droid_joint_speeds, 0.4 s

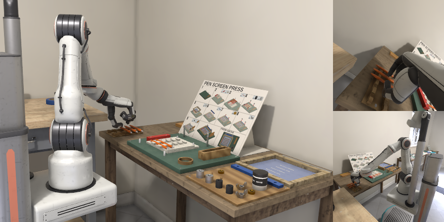R joints -53 5 126 -89 54 100, 507 321 31, 28 -4 -96, 95 -12 28, 6, tips 24 47 155, 25 87 157, 9 62 106, -14 57 94, -30 56 85. Torso joints 351. Base. Camera -464 -1100 455, 64 74 -20, 76 -65 3

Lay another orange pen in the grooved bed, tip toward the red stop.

[0.01, 0.04, 0.02, -0.05, -0.02, 0.08, 0.96, 0.000, 0.000, 0.000, 0.000, 0.000, 0.000, 0.000, 0.000, 0.000, 0.000, 0.000, 0.000, 0.000, 0.000, 0.000, 0.000, 0.000, 0.000, 0.000]
